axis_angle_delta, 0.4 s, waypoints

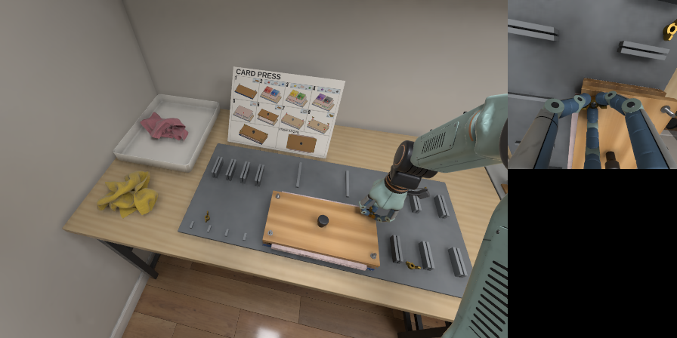R 462 -51 83, 0 0 -100, -94 35 0, 12, tips 0 -11 147, 12 7 146, -14 8 147. Base. Camera 44 227 738, 60 14 -79, 23 -97 0

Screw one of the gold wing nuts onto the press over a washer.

position: -0.4 -0.2 -0.1; rotation: 0.00 0.00 -1.00 47.0; gripper: 0.0; thumb: -0.1 0.6 -0.3; index: -0.9 -0.3 -0.5; middle: 1.0 -0.6 -0.5
